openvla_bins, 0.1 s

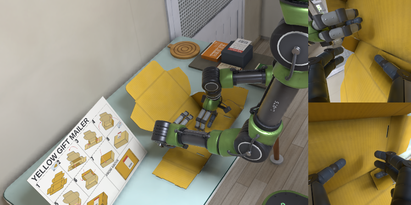R 210 106 1502, -20 92 33, -56 17 -81, 59, tips 0 -38 137, 12 38 139, -12 38 139. L 121 87 1484, 53 -31 79, -40 73 56, 68, tips 0 42 144, 12 -43 145, -12 -43 145. Base. Camera 1114, -14 -75 -65

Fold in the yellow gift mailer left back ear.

128 128 128 128 128 128 167 128 128 128 128 128 128 128 128 128 128 128 128 128 128 128 141 128 129 128 128 128 128 128 128 128 128 128 128
